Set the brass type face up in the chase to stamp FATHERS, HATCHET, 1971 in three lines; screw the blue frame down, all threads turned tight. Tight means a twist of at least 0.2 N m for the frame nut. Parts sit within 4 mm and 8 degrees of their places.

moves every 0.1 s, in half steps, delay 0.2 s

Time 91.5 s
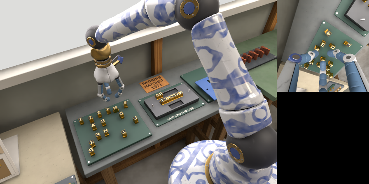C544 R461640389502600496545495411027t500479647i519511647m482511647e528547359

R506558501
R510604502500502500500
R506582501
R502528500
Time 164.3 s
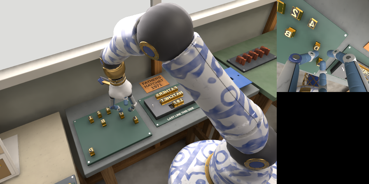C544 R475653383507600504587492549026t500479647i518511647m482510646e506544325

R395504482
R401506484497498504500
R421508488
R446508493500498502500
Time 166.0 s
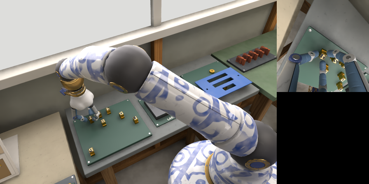C544 R437659377505600503584495554026t500479647i518511647m482510646e490562326

hold
Rt500503500i497498500m502499500
Rt500505500i495497500m504498500
Rt500505500m504498500
Rt500505500i495497500m504498500
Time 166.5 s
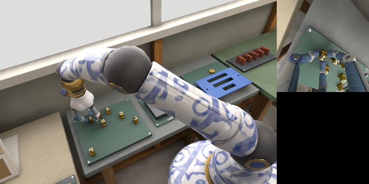C544 R437660377505600503584495554024t500481647i517510647m482510646e489562326

Rt500505500i499500500m500501500
Rt500502499i496498498m503499499
Rt500504497i492496495m508496496
Rt500507496i488493493m512493494
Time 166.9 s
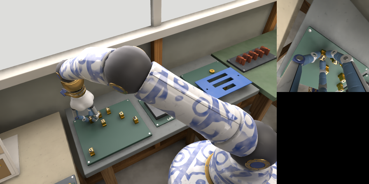C544 R437660377504600503584495554018t500486647i515509648m483509647e489562326

R500496500t500508496i487493493m513493493
R500474500i488494494
R504452501m512495494
R528452504502500502500i488495494
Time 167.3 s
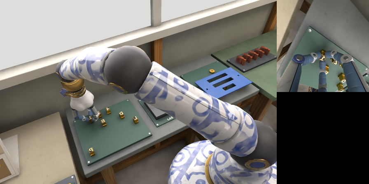C544 R437659377505600503584495554015t500486646i514507646m485508646e489562326

R554468507502502502500
R580480510504504501500
R594488511504504501500
R600492511504504501500
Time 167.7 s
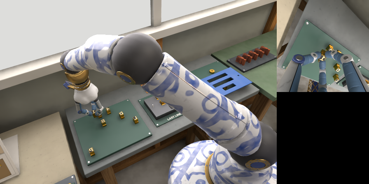C544 R445651378503600504585495553015t500486646i514507646m485508646e495555325

R601496513504502501500
R601500513504502501500
R601500513504504501500
R600498513504504499500
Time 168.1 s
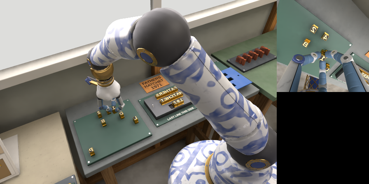C544 R466650381501600507586495551015t500486646i514507646m485508646e505544323

R600498513504504499500
R600500513504504501500
R600500513504504501500
R600498513504504501500
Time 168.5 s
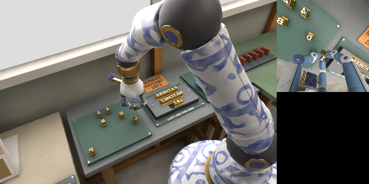C544 R487650383501599510587494549015t500486646i514507646m485508646e516536323

R598500512504502501500
R600502513504502501500
R595502514504504501500
R578504510504504501500i487496494m513496494
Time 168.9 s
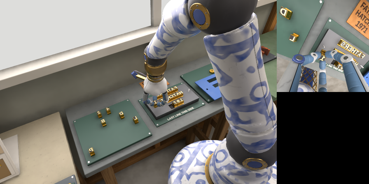C544 R508650386499599513588495547015t500486646i514507646m485508646e528531324

R554504507
R528502504
R508500502
hold
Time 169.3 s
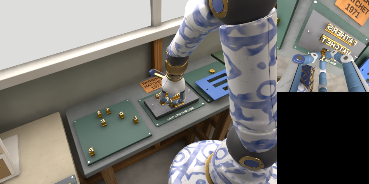C544 R522651388498599515589495545015t500486646i514508646m485508646e536528326

hold
R500510502500502498500
R501522504498502498500
R501522504
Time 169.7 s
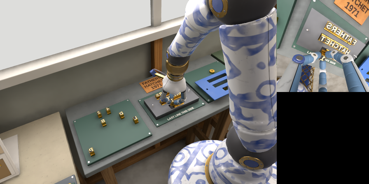C544 R523651388499599515589494545015t500487646i514508646m485508646e536528326

R503514505
R504506503
R502502500
R500502500
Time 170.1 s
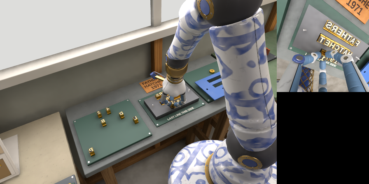C544 R524655389500599515590494544015t500487646i514508646m485508646e532530329

R500504498
R500504498
R501504496
R500504500493500496500
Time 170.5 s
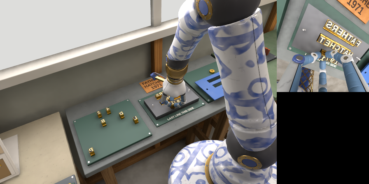C544 R524656389500599515590494544015t500487646i514508646m485508646e532531330

R497506504487500493500
R497510505483500492500
R497512505483500492500
R499510504
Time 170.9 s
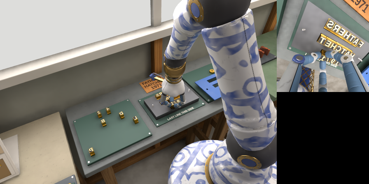C544 R523657389503600509589493544015t500487646i514508646m485508646e529532332

Rt500506497i487497494
hold
hold
Rt500503499i493498498m507498498
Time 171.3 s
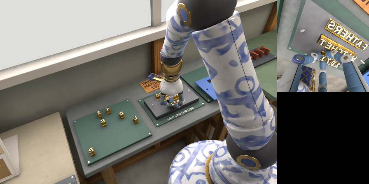C544 R523658390506600503589494545015t500487646i514508646m485508646e526535335

Rt500500501i500499500m501500500
Rt500499500i501500500m499500500
Rt500498500i501501500m499501500
Rt500498499i502502499m499502499
Rt500497500i503502500m498502500
Ri504503501m498502500
Ri504504501
R500490502t500499500i505504501m501500500
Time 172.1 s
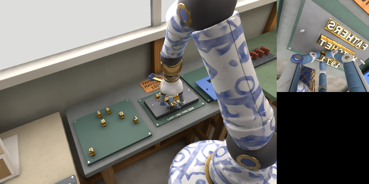C544 R523659390506600503589494545020t500484646i515507645m482509646e526535335

R500472502
R494458509494500509500i503502501
R485448521487500524500t500498500i500500501
R480458535482500535500i499499500
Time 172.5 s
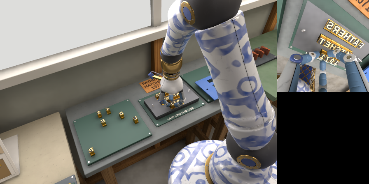C544 R523655390505600502589494545025t500482646i519511646m482510646e527534334

R477478540481500541500t500498500m499500500
R481496531487500532500
R490500516494500517500
Rm500501500
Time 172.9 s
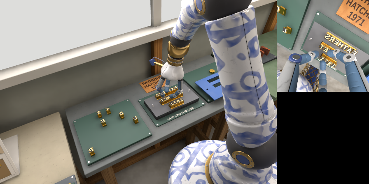C544 R518648397481598490587521544026t500480646i519510647m482510646e534533339

R500500500
hold
Rt500495502i504502502m496502502
Rt500472505i523514505m476513505
Rt500441499i551530499m449529499
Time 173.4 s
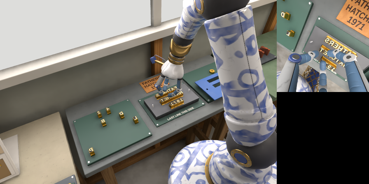C544 R517648398477597489586526544026t500480646i519510646m482511646e534534343

Rt500428485i559534489m437536486
Rt500443478i553531478m446532477
Rt500468481i533519480m467519480
hold
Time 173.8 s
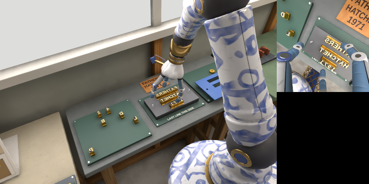C544 R517648398477597489586526544132t500423647i562536649m437536649e534534343

Rt500491492
Rt500494494
Ri501501499
Rm501500500
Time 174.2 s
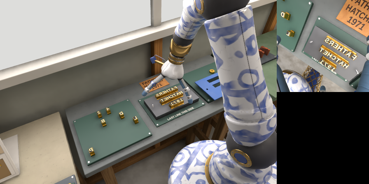C544 R517648398477597489586526544142t500393629i595555630m405555629e534534343

R515500505t500505504i495497503m505497503
R536500514
R561500521498500502500m504498502
R580500527t500502501i498499502m503498502
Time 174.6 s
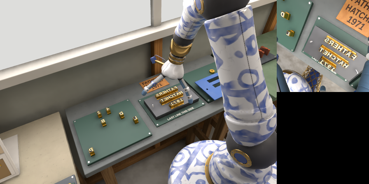C544 R518648398477597489586526544142t500391627i596555629m405555629e535534343

R590500531t500502501i499500500m499500499
R591500533t500501501m499501499
R592500531500500500500
R589500533500500502500
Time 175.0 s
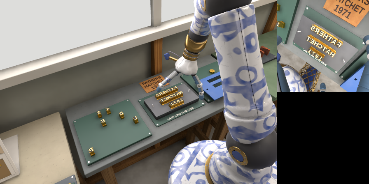C544 R534648403476596488586527544142t500397631i590552633m412551634e539536349

R592500531
R592500531
R592504531500500500500
R591510533
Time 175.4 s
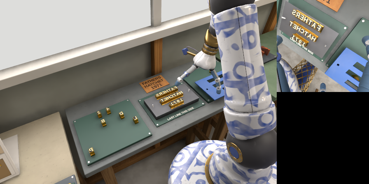C544 R553648410475596488586528544142t500397632i588551634m412551634e545540357

R578516528500500500500
R557518520
R534512511500500500500
hold
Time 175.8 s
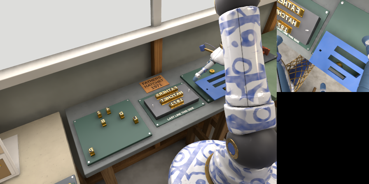C544 R572650417474596487585529544142t500397632i588551634m412551634e553546366

R502500500
hold
Rt500501501i499499501m501499501
R502508498t500505504i496497503m504497503
